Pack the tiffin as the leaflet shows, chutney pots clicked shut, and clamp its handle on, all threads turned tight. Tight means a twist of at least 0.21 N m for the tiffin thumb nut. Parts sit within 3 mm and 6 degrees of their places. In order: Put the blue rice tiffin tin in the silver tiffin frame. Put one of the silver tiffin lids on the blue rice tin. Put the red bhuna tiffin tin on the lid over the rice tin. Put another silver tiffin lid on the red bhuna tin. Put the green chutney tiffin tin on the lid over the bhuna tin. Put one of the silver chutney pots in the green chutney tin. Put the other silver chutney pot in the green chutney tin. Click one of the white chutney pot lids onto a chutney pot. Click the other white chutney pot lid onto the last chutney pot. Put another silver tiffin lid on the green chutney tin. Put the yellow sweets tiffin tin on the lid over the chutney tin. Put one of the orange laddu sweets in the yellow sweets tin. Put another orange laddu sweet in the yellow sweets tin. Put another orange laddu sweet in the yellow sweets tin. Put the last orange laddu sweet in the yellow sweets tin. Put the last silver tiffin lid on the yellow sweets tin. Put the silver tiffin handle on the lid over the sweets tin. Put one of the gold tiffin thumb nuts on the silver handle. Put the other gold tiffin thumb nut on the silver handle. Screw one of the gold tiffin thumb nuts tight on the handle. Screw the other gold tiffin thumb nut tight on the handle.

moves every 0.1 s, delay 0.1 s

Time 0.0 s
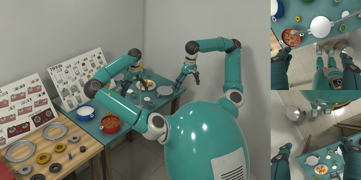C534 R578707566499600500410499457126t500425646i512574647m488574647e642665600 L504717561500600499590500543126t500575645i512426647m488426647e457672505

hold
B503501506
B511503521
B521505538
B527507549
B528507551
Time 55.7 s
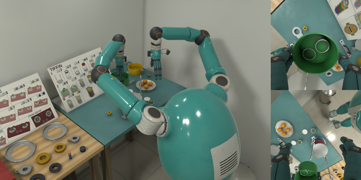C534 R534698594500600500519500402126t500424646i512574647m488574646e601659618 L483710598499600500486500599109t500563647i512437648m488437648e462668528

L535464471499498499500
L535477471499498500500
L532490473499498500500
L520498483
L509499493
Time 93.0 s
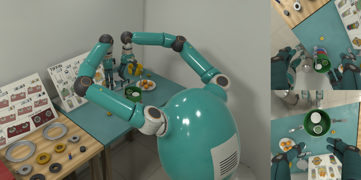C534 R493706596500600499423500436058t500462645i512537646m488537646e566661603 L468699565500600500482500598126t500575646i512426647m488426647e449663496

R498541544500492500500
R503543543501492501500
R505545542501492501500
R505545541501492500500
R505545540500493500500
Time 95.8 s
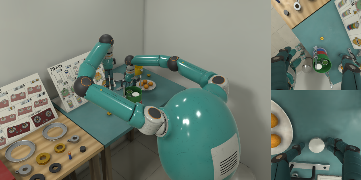C534 R496764640499600500443499418058t500462645i512537646m488537646e565698612 L469699564500600500482500598126t500575646i512426647m488426647e449663496

Rt500510500i500488500m500488500
R502505502501500498500t500505499i500495499m500495499
Rt500509497i500493498m500492498
Rt500513496i500493498m500487497
hold
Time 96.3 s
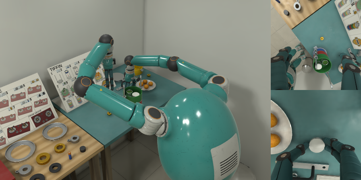C534 R496764640499600499443499418037t500474645i512527646m488530646e564699612 L469699564500600500482500598126t500575646i512426647m488426647e449663496

R502504502i500493498
Ri500492498
hold
R502502501
R502491500
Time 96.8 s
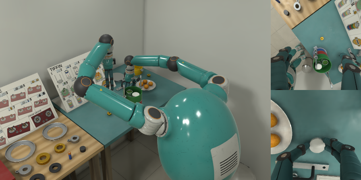C534 R496764640499600500444499417035t500475645i512526646m488530646e564699612 L469699564500600500482500598126t500575646i512426647m488426647e449663496

R501476498m500485497
R500459490t500507498i500496499m500489498e506473502
R501452481500499500500e508467503
R500450477m500490498
R500451475
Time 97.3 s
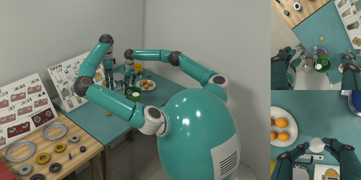C534 R496749636500600500444500417036t500474645i512525646m488529646e567688613 L468699565500600500482500598126t500575646i512426647m488426647e449663496

R501453470
R502457465
R501462459500499500500t500510497m500489498e504473494
R501467454t500508498i500497500m500490498e502474492
R502474452t500509498e500481492
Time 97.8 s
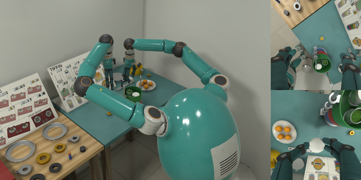C534 R497724617500600501445500417036t500474645i512525646m488529646e570673612 L469699565500600500482500598126t500575646i512426647m488426647e449663496

R502478450t500510497i500495499m500489497e498484491
R502489449499499500500t500511497m500488498e495488491
R502503454e496493493
R501518471t500512497i500494499
R501529488499499499500t500510497i500495499
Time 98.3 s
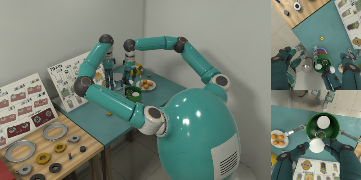C534 R498716590500600501446501416035t500474645i512525646m488529647e570665607 L468699564500600500482500598126t500575646i512426647m488426647e449663496

R501524498t500509497i500496499m500489497
R499510500t500508498i500497499
R500503500
Rm500490498
hold
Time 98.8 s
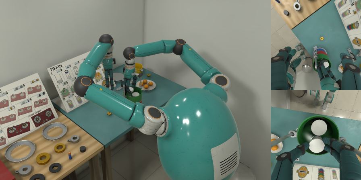C534 R498725587501600500446500416036t500474645i512525646m488529647e568669608 L468699565500600500482500598126t500575646i512426647m488426647e449663496

hold
R499503501500500501500
R499506500
R499507500
R499506500
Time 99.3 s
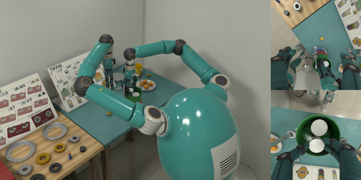C534 R498726587500600500446500416036t500474645i512525646m488529647e569669609 L468699565500600500482500598126t500575646i512426647m488426647e449663496

hold
Rt500510497i500496499m500489497
Rt500511497i500495499m500488497
Rt500513496i500494499m500487497
Rt500510497i500496499m500491498
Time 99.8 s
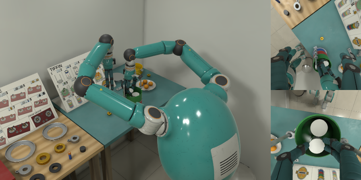C534 R497727587500600500446500416035t500474645i512525646m488529646e568670609 L469699565500600500482500598126t500575646i512426647m488426647e449663496

Rt500503500i500499500m500497500
R500500501t500499500i500501500m500501500
R500495501t500498500i500503500m500502500
R500490500t500497500i500504500m500503500
R500492500t500497500i500504500m500503500
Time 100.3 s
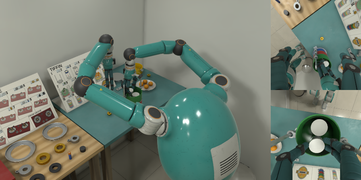C534 R498726587500600500446500416040t500472645i512527646m488531647e568670609 L468699565500600500482500598126t500575646i512426647m488426647e449663496

hold
Rt500497500i500502500m500499500
Rm500499500
Rt500504500i500496500m500496500
R499500500t500512500i500488500m500488500
Rt500512500m500488500
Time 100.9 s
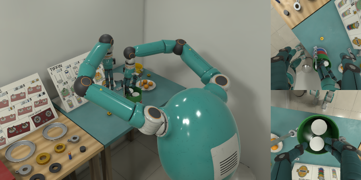C534 R498724587500600500446500416042t500471645i512529646m488530647e569669609 L468699565500600500482500598126t500575646i512426647m488426647e449663496

R499501500t500511500i500488500m500488500
R498501501t500505500i500495500m500501500
Rt500501500i500499500m500499500
R499501501t500502499i500499499m500497499
R498501501t500508497i500494498m500491498
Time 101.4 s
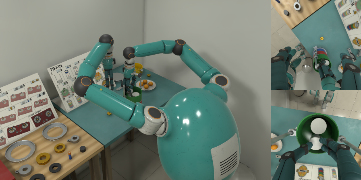C534 R497725588500600500446500416020t500482645i512517647m488522647e568669608 L468699565500600500482500598126t500575646i512426647m488426647e449663496

Rt500501500i500498500m500497500
R499500500i500501500
R499501500t500503500i500498500m500498500
R499503500t500499501i500500501m500498501
R500505500t500502499i500498500m500498499
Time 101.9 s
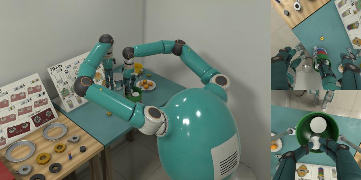C534 R496725588500600500446500416012t500487645i512514646m488516646e567669608 L468699565500600500482500598126t500575646i512426647m488426647e449663496

R500506500t500497501i500501501m500499500
R501508500t500497501
R501510500m500500501
R501512501t500497501i500502501
Rt500496501
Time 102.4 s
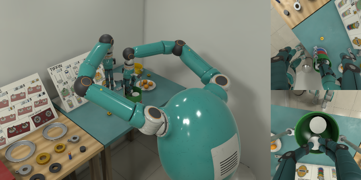C534 R496726588499600500446500416011t500486645i512513646m488514646e567670608 L469699564500600500482500598126t500575646i512426647m488426647e449663496

Ri500503501
R501511501t500496502i500503502
Ri500504502m500502502
Rt500499501i500501501m500500501
Rt500503499i500498499m500497499
Rt500505498i500496499m500496499
R501504501t500504499i500497499m500497499e500497499
R500492501t500498501i500503501m500503501
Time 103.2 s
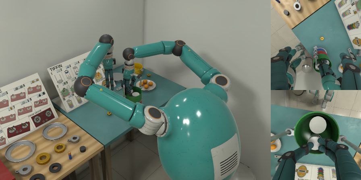C534 R496726588499600500446500416009t500486644i512512645m488512645e567670608 L469699564500600500482500598126t500575646i512426647m488426647e449663496

R500474501t500490502i500510502m500510502
R500456500t500488502i500512502m500511502
R500454500
R500460500e499480488
R500472500m500502500
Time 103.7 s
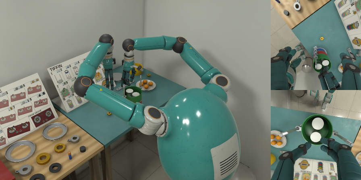C534 R496710588500600500446500416026t500478645i512521647m488521647e568663605 L469699564500600500482500598126t500575646i512426647m488426647e449663496

R500485500
R499495500
hold
hold
hold
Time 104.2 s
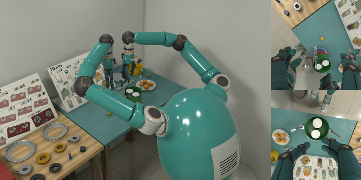C534 R496702588500600500447500415029t500476645i512523647m488523647e567659602 L468699565500600500482500598126t500575646i512426647m488426647e449663496

B501499503
B503496513
B506493528
B510490542
B513486553
B516484562
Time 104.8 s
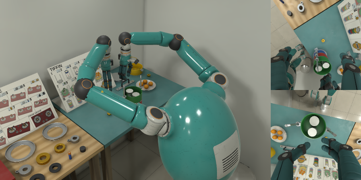C534 R490702585500600500453500412029t500476645i512523647m488523647e560659605 L465699559500600500474499597126t500575646i512426647m488426647e450663490

B517483568
R500500501 B518482571
B518482571
B516484566
B515485560
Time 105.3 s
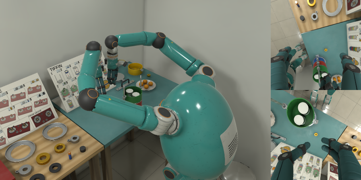C534 R473702573500600500478500403029t500476645i512523647m488523647e535659610 L455699542500600500450499587126t500575646i512426647m488426647e459663471

B512487549
B509490538
B506494525
B503498511
hold
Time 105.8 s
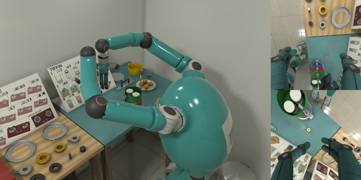C534 R463702563500600500495500400029t500476645i512523647m488523647e518659610 L450699529500600500436500577126t500575646i512426647m488426647e467663459

hold
hold
hold
hold
hold
